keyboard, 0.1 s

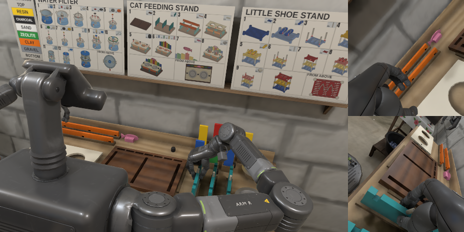R 108 645 741, 0 100 0, -96 0 27, 8, tips 15 32 125, 25 54 127, 6 55 125, -10 40 64, -21 39 58. L -485 552 957, 0 100 0, -54 1 -84, 40, tips 15 -19 124, 24 -75 125, 6 -74 125, -10 -41 66, -22 -39 59. Base. Camera 1510, 2 47 88, 100 -3 0

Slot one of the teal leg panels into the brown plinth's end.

R> a1 r13 x8 ring 0 1 -2 little 0 2 -2
